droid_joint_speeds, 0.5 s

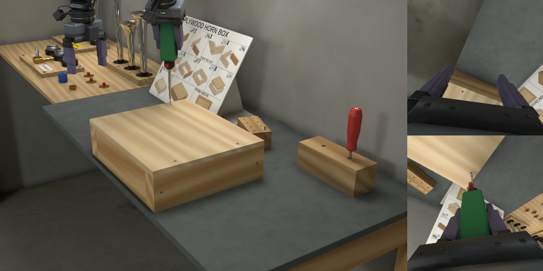R joints 72 14 -98 92 -60 -28 120, 469 45 275, 25 23 -94, -65 76 1, 46. L joints 72 43 -115 120 -63 -30 83, 292 194 212, 0 0 -100, 98 18 0, 94. Torso joints 748. Base. Camera -329 -1126 612, 57 72 -40, 79 -62 0

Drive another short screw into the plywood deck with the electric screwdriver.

[0.02, -0.01, -0.02, -0.01, 0.01, 0.02, 0.01, 0.61, 0.00, 0.00, 0.00, 0.00, 0.00, 0.00, 0.00, 0.00, -0.001, 0.000, 0.000, 0.000]
